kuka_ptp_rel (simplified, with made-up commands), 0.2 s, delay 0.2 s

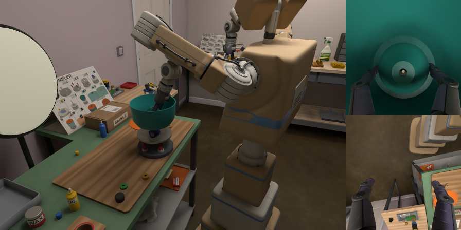R joints -23 137 37 121 -68 38 64, 317 -351 1156, 0 0 -100, 0 100 0, 126, tips 0 -74 146, 0 74 147. L joints 122 17 -122 121 -68 -3 -59, 404 211 1041, 34 14 -93, 37 -93 0, 105, tips 0 61 147, 0 -60 147. Torso joints 578. Base. Camera -222 863 1495, 56 -70 -45, -79 -62 -1

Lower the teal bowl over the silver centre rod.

R: PTP_REL {A1 0.18, A2 0.04, A3 0.03, A4 -0.06, A5 -0.11, A6 0.20, A7 -0.08}
L: PTP_REL {A1 0.51, A2 -0.48, A3 -0.99, A4 0.20, A5 1.03, A6 -0.01, A7 0.38}
L: GRIP(90.0)
SET_torso({t1 -1.1})
